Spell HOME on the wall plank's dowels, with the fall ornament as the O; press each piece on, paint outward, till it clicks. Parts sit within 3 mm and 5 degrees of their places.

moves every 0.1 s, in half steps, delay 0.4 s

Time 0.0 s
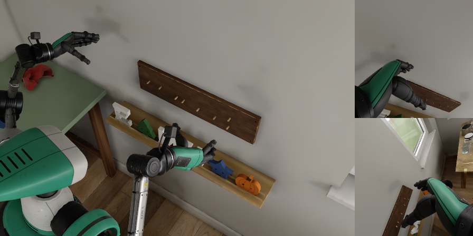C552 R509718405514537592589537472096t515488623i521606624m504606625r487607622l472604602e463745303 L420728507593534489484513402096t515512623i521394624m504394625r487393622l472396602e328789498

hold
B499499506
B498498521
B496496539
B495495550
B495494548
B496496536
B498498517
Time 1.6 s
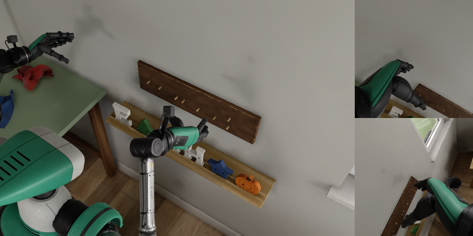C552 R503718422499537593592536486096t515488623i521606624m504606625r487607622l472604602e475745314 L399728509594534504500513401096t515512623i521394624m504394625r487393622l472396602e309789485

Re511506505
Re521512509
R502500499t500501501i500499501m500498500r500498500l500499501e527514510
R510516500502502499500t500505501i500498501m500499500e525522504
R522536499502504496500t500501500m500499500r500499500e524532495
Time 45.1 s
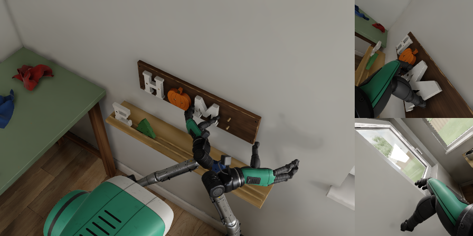C552 R571746408558507581581493442096t515482620i521611621m504611623r487611619l472609599e546823362 L524793488553510584584500446096t515509624i521398625m504398625r488398621l472404606e447831423

Lt500504498i500495498m500494499r500494499l500495497
Li500495498m500496499l500494497
Li500495498l499493496
Lt500501500l499492495
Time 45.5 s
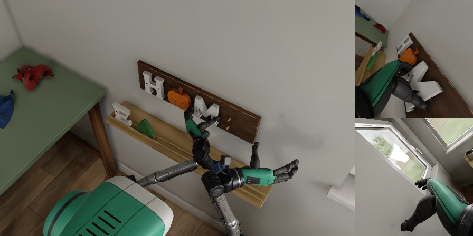C552 R571746408558507581581493442096t515482620i521611621m504611623r487611619l472609599e546823362 L523793487553510584585500447096t515512623i521396625m504396625r488397621l472403606e447831423

L497498495i500498499l499494496
L487498478t500499500l499495497e488508504
L473500458l499497498e478518501
L455502444e467530494
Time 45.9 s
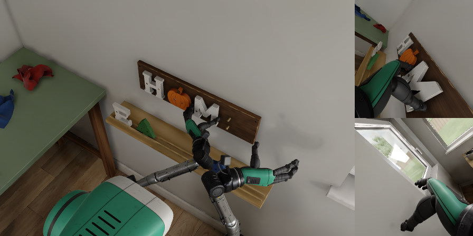C552 R571746408558507581581493442096t515482620i521611621m504611623r487611619l472609599e546823362 L523794487553510584585500447096t515515622i521394624m504391624r488391621l473399604e447831423

L438506444t500497501i500503501m500503501r500503501l500503502e455536493
L418516465t500492503i500509501m500509501r500509501l500505503e434540498
L405528494t500490503i500510501m500512501r500512501e414542503
L399536520500500500500t500492501i500503499m500511500r500507500l500504502e407546490
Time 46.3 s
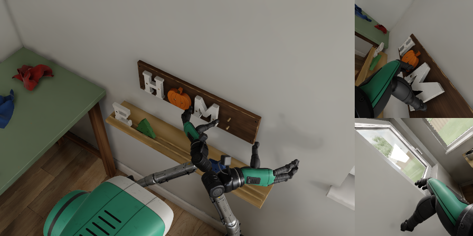C552 R571746408558507581581493442096t515482620i521611621m504611623r487611619l472609599e546823362 L520794483553510584585500447096t515515622i521395624m504391624r488391620l472395602e444833423

L397538534t500494500i500502499m500505500r500505500l500504502e405546477
L397538539t500495500m500503500r500504500e399534479
L399538538t500491501i500505500m500503500l500502501e392520486
L399540538500500500500t500498500i501500500m500501500e389510486
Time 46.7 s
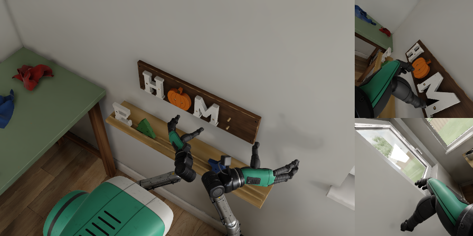C552 R571746408558507581581493442096t515482620i521611621m504611623r487611619l472609599e546823361 L504797476553510584585500447091t515508624i521405626m504400625r488400621l472400605e431841422

L397540539t500501500e387500480
L399538540i500498500e388490477
L399538538e391482472
L399540538e394476468
